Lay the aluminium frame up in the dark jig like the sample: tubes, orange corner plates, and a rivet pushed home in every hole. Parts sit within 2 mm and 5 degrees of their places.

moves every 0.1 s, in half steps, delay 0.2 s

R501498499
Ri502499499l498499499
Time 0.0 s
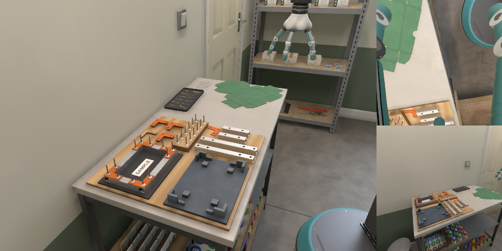C530 R599578535500600500497500400158t500410647i585472647m553573647r447573647l415472647e648441487

Ri510497495l490497495
Ri519494489l481494489
Ri518494489l482494489
Ri516495489l484495489
Ri512496490l488496490
Ri507498494l493498494
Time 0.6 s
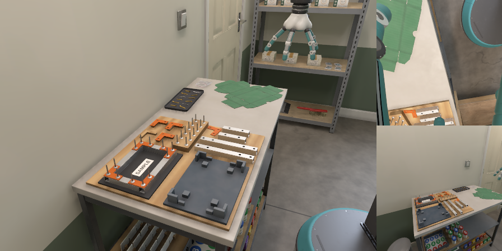C530 R599578535500600500497500400158t500410647i604466636m553573647r447573647l396466636e648441487

Ri505499496l495499496
hold
R500500492t500504500m498497500r502497500
R495498482500502500500t500507500m496494500r504494500
R488498463500506500500t500510500m494492500r506492500
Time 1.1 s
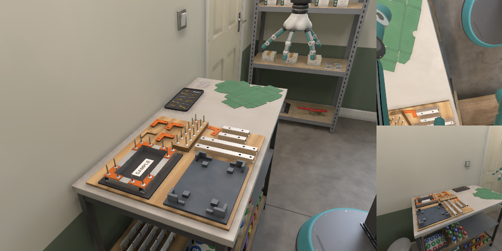C530 R599578535500600500497500400158t500411647i613464629m552572647r448572647l387464629e648440487

R480498442500508500500t500510500m494492500r506492500
R476498424500510500500t500509500m494491500r506491500
R471498414500512500500t500507500m494491500r506491500
R470500407500512500500t500505500m494491500r506491500
R468500406499512501500t500505500m493491500r507491500
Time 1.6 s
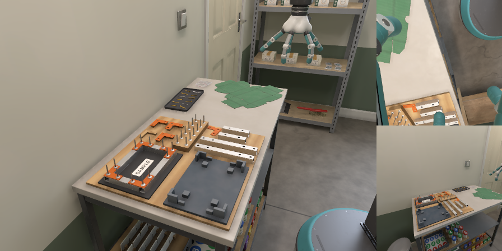C530 R593578518501600500489500401131t500426647i613464629m543559647r457559647l387464629e647439479

R468498406499514501500t500506500m493491500r507491500
R468498406499514501500t500507500m493491500r507491500
R467498407499512501500t500508500m493491500r507491500
R467498407499512501500t500508500m493491500r507491500
R467498407499514501500t500509500m493491500r507491500
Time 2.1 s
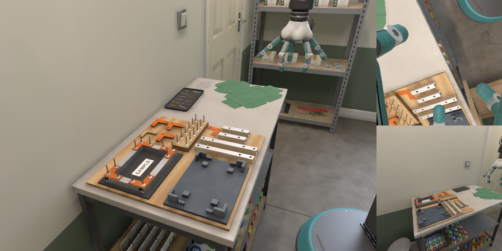C530 R583578492500600501476501403103t500435647i613464629m533546647r467546647l387464629e645437469

R467500407499514501500t500509500m493490500r507490500
R469502409497512500500t500508500m493490500r507490500
R470502413497512500500t500509500m493490500r507490500
R474504423499510501500t500510500m493490500r507490500
R479506435500508500500t500511500m493490500r507490500
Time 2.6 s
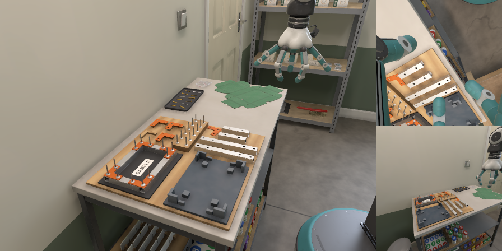C530 R574578467500600500464500407072t500448647i613464629m523532647r477532647l387464629e640439460

R485510455499506499500t500511499m493490499r507490499
R490512473499504501500t500511499m496495499r504495499
R498508487499502501500t500511500m497495500r503495500
R503502497t500512500
Rt500511500m499498500
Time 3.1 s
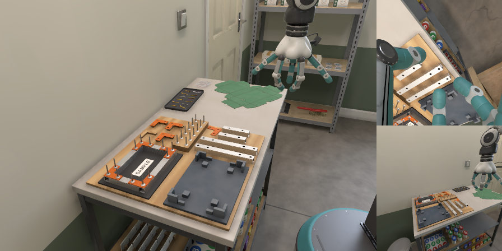C530 R570581455500600501459501409043t500465646i613464629m515521647r485521647l387464629e636441456

Rt500508496i498500502m494493496r506493496l502500502
Rt500501500i500499500m499500499r501500499l500499500
Rt500501501m500501500
Rt500505499i499500501m498497499r502497499l501500501
R501496504t500515493i496502504m493490494r507490494l504502504
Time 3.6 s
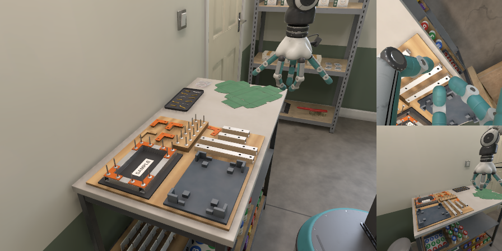C530 R570581455500600500459500409030t500474646i613463629m513518645r487518645l387463629e635441456

Rt500499500i500501500m501501501r499501501l500501500
R503498503t500495503i501500499l499500499
hold
Ri503499497l497499497
hold
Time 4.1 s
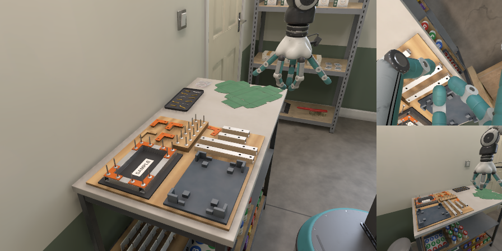C530 R570581455500600500459500409029t500476646i610464631m513518646r487518646l390464631e636441456

Ri503499497r499501500l497499497 B505502500
B514505500
B524508500
B532510500
B538512500
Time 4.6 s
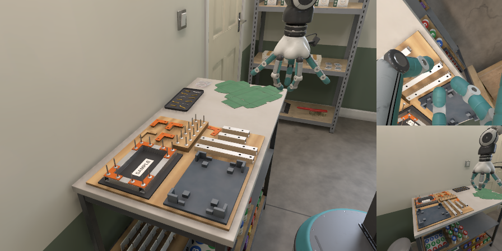C530 R565581454500600500459500409031t500476647i612464631m513519646r486519646l389464631e630441454

B543514500
B546515500
B547515500
B545515500
B542514500
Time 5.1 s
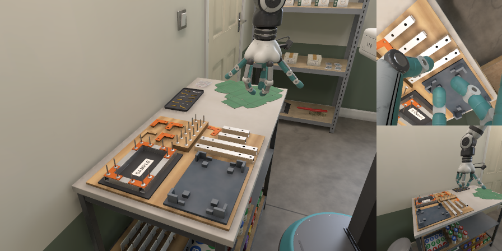C530 R540581447500600500459500409031t500476647i612464630m513519646r486519646l388464630e606441448

B538513500
B532510501
B524508500
B514505500
B505502500
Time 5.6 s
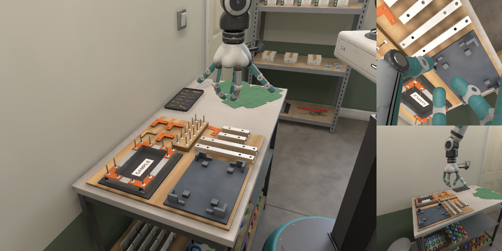C530 R520581441500600500460500409032t500476647i612464630m513519646r486519646l388464630e587440442

hold
hold
hold
hold
hold
